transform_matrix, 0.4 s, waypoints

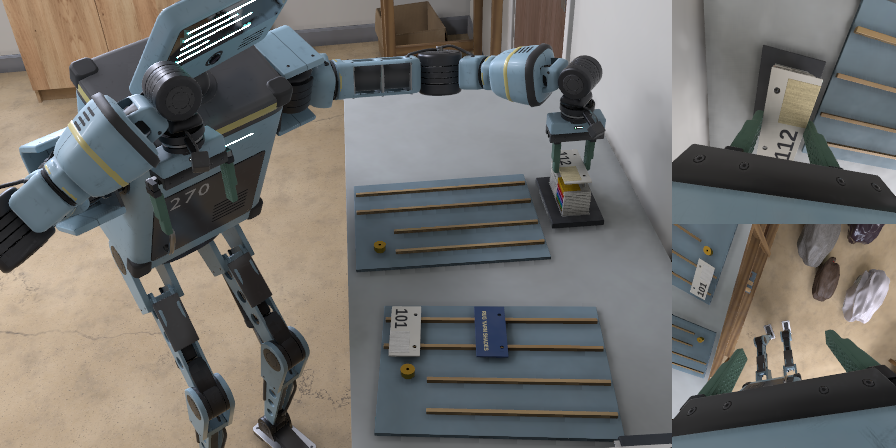R 398 -167 363, 0 0 -100, 0 -100 0, 110. L 506 653 103, 0 0 -100, -63 -78 0, 55. Base. Camera 1382 -614 1088, -65 47 -59, 63 77 -9
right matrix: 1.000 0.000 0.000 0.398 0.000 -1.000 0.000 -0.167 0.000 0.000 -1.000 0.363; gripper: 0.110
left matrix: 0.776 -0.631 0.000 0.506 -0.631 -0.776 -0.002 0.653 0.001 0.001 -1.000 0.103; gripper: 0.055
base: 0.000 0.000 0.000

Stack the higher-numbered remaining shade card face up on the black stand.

left matrix: 0.776 -0.630 0.001 0.506 -0.630 -0.776 -0.001 0.654 0.001 0.000 -1.000 0.088; gripper: 0.047
